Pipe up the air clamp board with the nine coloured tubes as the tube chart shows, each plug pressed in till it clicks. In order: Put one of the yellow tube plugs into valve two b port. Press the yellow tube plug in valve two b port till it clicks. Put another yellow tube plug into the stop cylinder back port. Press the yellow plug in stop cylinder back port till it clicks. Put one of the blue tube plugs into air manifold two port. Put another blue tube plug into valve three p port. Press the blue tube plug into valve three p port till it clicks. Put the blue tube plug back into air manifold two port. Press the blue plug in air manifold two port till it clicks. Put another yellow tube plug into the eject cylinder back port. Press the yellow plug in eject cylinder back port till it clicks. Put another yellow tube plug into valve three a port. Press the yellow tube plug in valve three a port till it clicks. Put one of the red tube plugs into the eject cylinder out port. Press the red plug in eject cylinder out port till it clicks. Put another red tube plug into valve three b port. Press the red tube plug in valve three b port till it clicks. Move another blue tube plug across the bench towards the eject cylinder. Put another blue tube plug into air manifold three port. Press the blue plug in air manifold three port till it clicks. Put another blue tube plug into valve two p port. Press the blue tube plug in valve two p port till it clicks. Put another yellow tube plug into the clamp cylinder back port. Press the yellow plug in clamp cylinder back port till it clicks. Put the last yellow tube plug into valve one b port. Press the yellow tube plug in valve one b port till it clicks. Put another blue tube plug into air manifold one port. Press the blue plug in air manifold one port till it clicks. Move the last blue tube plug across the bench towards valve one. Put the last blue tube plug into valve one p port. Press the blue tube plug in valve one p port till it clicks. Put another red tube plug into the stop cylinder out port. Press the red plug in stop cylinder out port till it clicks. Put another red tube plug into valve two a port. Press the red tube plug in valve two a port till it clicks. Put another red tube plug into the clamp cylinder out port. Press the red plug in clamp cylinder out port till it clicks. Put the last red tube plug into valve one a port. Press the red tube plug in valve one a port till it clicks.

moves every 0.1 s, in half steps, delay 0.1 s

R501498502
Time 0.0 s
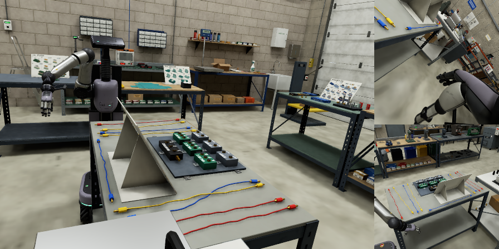C517 R320602596500600500528500404081t513490603i518589604m503590605r489590602e346526675

Rm500499500
Ri498500500m500484499r500491501
Ri496500500m500463488r500464495
Ri496500500m501452468r502446473
Ri497500500m502463463r502455456
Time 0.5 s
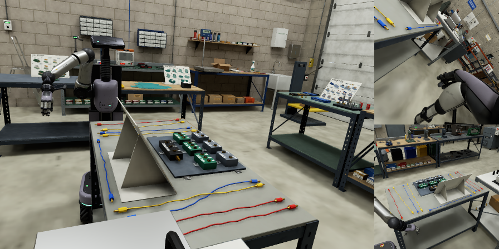C517 R320602597500600500528500404074t513490603i515589604m503564600r489568602e346526675

Rm502482471r502478459
Rm501495487r501496477
Rm500498494
Rm500500496r500500497
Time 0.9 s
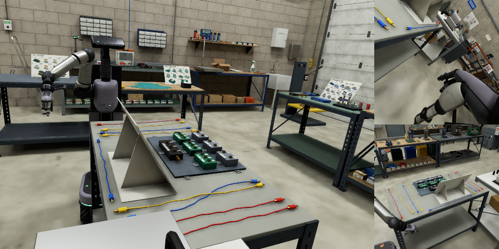C517 R320602597500600500528500404061t513490603i513589604m505537566r491534558e346526675

R503496501
R503488501e500488500
R503476501e500476500
R501460502e499460498
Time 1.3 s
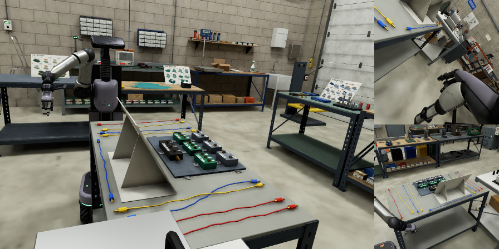C517 R320601596500600500528500404061t513489603i513589604m505537563r491534556e346525675

R501448502e500452500
R501438502e504448503
R503436501e504448503
R503438501e504448503
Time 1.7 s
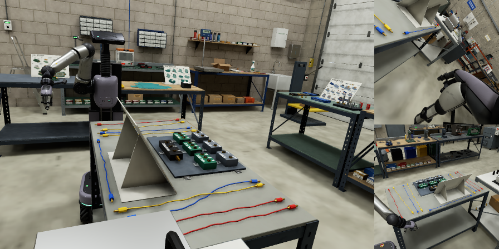C517 R320592596500600500528500404061t513489603i513589604m505537563r491534556e346518675

R501444502e500448500
R500446500e500448500
R501446502e500448500
R501448502e499448498
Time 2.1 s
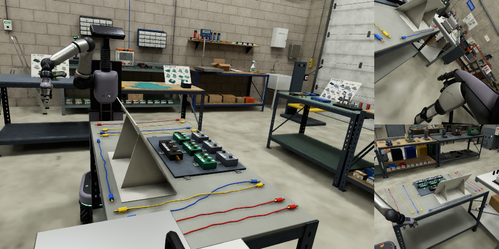C517 R320582596500600500528500404061t513489603i513589604m505537563r491534556e346509676

R503446501e500446500
R503446501e500446500
R503446501e500446500
R501446502e500446500
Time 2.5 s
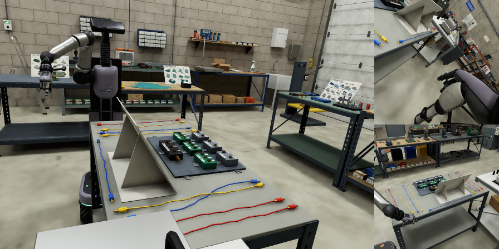C517 R321573596500600500528500404061t513489603i513589604m505537563r491534556e346500676

R501446502e500446500
R501446502e500446500
R501446502e500446500
R503446501e497446499
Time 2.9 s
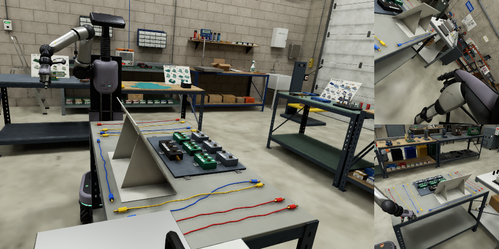C517 R320564597500600500528500404061t513489603i513589604m505537563r491534556e346491676

R503446501e500446500
R503448501e497446499
R501458502e495448496
R501470502e495460496
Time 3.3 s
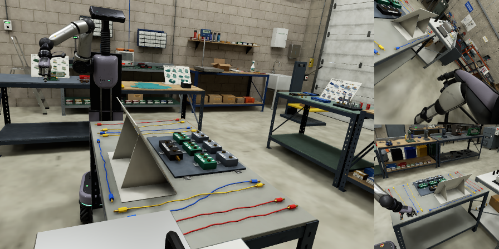C517 R321556596500600500528500404061t513489603i513589604m505537563r491534556e346482676

hold
hold
hold
hold
B500502500
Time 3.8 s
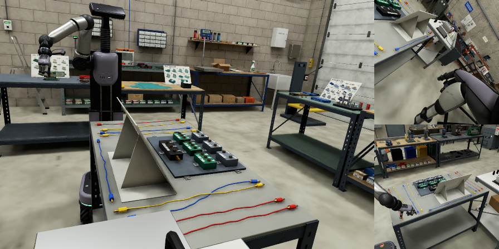C517 R320553596500600500528500404061t513489603i513589604m505537563r491534556e345477675

B500506500
B499512500
B498518500
B498524499
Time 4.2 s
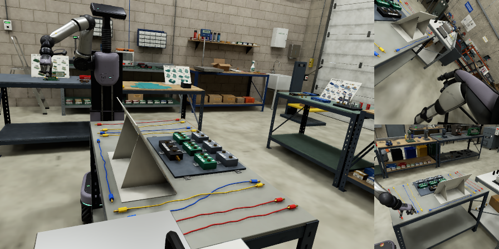C517 R323553597500600500528500404061t513489603i513589604m505537563r491534556e348477676

B498530499
B497535499
B497540500
B496545499
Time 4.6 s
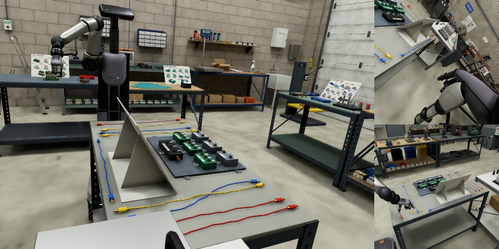C517 R336553602500600500527500404061t513489603i513589604m505537563r491534556e360477681

B496550499
B496554499
B496558499
B495562499
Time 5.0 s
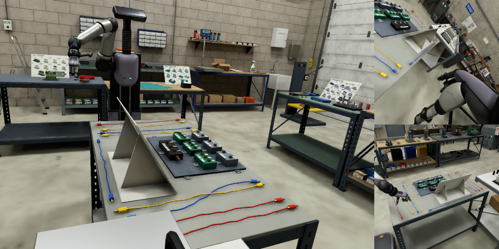C517 R357553610500600500527500404061t513489603i513589604m505537563r491534556e379477688

B495565499
B495567499
B495569499
B494571499
